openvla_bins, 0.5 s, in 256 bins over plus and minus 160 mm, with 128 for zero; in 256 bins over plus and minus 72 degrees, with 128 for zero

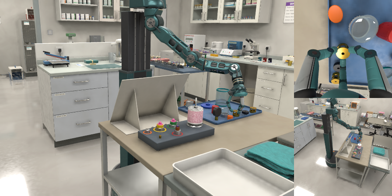R 532 73 1555, -1 97 26, -19 -26 95, 33, tips 0 -25 152, 22 12 152, -21 12 152. Base. Camera 508, 1 -97 -26

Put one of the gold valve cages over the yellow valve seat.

123 99 116 128 128 128 31 128 128 128 128 127 128 129 127 128 128 128 128
